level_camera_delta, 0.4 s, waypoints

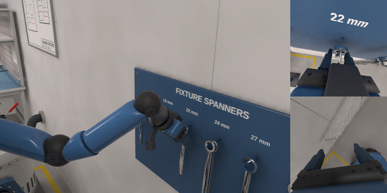R -1 836 613, 31 92 23, -9 27 -96, 94. L 127 416 740, 53 75 40, 60 0 -80, 40. Camera 1732, 0 33 94, 100 0 0

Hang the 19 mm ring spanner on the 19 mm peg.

R500500500 L501501501500500500460
